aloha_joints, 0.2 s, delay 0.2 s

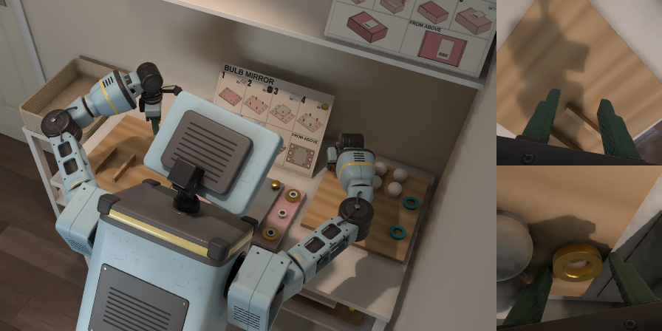R joints 124 30 -93 55 -88 63 -4, 757 -249 37, 37 19 -91, -47 88 -1, 63. L joints 136 56 -81 97 99 -107 -18, 524 337 173, 1 0 -100, -87 -49 -1, 43. Torso joints 285. Base. Camera -596 -493 1470, 62 27 -74, 42 -91 2
[2.376, 0.983, -1.420, 1.695, 1.720, -1.867, -0.311, 0.39, 2.173, 0.518, -1.618, 0.952, -1.530, 1.098, -0.065, 0.58, 0.285, 0.000, 0.000, 0.000]

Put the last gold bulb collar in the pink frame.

[2.376, 0.983, -1.420, 1.695, 1.720, -1.867, -0.311, 0.39, 2.172, 0.517, -1.618, 0.952, -1.530, 1.098, -0.065, 0.37, 0.285, 0.000, 0.000, 0.000]
